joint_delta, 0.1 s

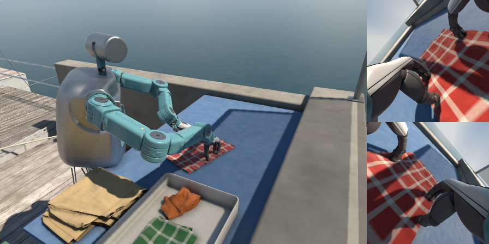R joints 84 53 -89 97 74 -41 6, 572 -215 16, 2 1 -100, 76 64 2, 54, tips 15 12 124, 21 81 125, 4 81 125. L joints 86 -5 -96 89 40 -102 115, 482 -64 16, 2 1 -100, -93 -37 -2, 54, tips 15 -12 124, 21 -81 125, 4 -81 125. Torso joints 228. Base. Camera 234 -1238 752, 17 87 -46, 98 -21 -3

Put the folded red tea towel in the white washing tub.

R498500499498500503499498t500503500i500498500m500498500 L499499498498499501500498t501497500i500502500m500502500 B500500500
